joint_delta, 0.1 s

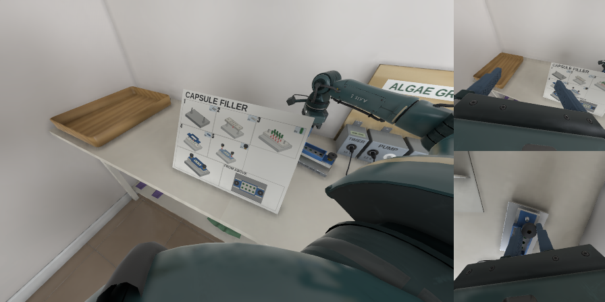R joints 61 83 -59 89 -94 92 -47, 404 -530 952, 0 -1 -100, 78 -62 0, 28. L joints 98 54 -35 123 -97 86 23, 413 173 1360, 82 -46 -35, -56 -79 -26, 110. Torso joints 396. Base. Head -26 43. Camera 103 -37 1329, 65 -32 -69, -44 -90 0

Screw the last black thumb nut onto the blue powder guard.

R497490499505495498512495 L501500500500500501501500 B500500500
